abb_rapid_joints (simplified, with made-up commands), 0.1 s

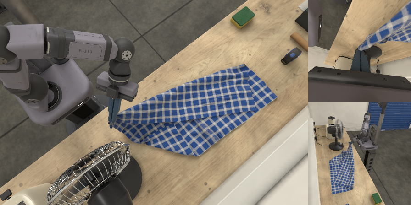R joints -60 7 111 -33 85 132, 320 160 132, 31 -55 -78, 88 48 1, 2. Torso joints 755. Camera 536 183 926, -20 16 -97, 63 78 0
MoveAbsJ [-60.5,7.4,111.5,-32.9,84.7,132.0], v10, fine, tool0;
g_MoveTo 2.4;
Set_torso [754.7];

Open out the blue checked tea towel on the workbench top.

MoveAbsJ [-60.9,7.4,118.9,-31.5,80.3,138.7], v300, fine, tool0;
g_MoveTo 0.0;
